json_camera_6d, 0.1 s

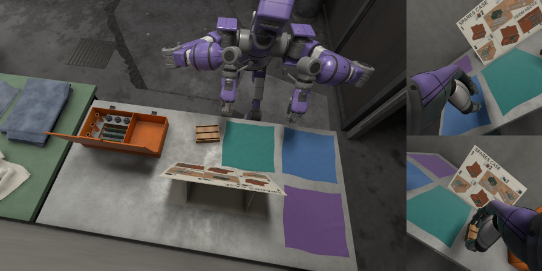R 116 -136 976, -1 47 88, -12 88 -46, 40, tips 15 19 124, 24 74 125, 6 75 125, -10 41 66. L 383 -89 954, -1 46 89, 11 -88 46, 22, tips 13 -26 124, 21 -60 125, 5 -66 127, -11 -43 56. Base. Camera 955, 1 -46 -89
{"right": {"position": [0.116, -0.136, 0.976], "rotation": [0.993, 0.109, -0.051, -0.120, 0.878, -0.463], "gripper": 0.040, "thumb": [0.015, 0.019, 0.124], "index": [0.024, 0.074, 0.125], "middle": [0.006, 0.075, 0.125], "ring": [-0.010, 0.041, 0.066]}, "left": {"position": [0.383, -0.089, 0.954], "rotation": [-0.994, -0.104, 0.045, 0.113, -0.881, 0.459], "gripper": 0.022, "thumb": [0.013, -0.026, 0.124], "index": [0.021, -0.060, 0.125], "middle": [0.005, -0.066, 0.127], "ring": [-0.011, -0.043, 0.056]}, "base": [0.000, 0.000, 0.000]}

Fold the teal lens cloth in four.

{"right": {"position": [0.117, -0.109, 0.980], "rotation": [0.993, 0.109, -0.051, -0.120, 0.879, -0.462], "gripper": 0.050, "thumb": [0.015, 0.014, 0.124], "index": [0.024, 0.080, 0.125], "middle": [0.006, 0.080, 0.125], "ring": [-0.010, 0.041, 0.066]}, "left": {"position": [0.371, -0.066, 0.960], "rotation": [-0.993, -0.104, 0.046, 0.114, -0.882, 0.458], "gripper": 0.033, "thumb": [0.015, -0.020, 0.124], "index": [0.024, -0.073, 0.125], "middle": [0.006, -0.073, 0.125], "ring": [-0.010, -0.041, 0.063]}, "base": [0.000, 0.000, 0.000]}
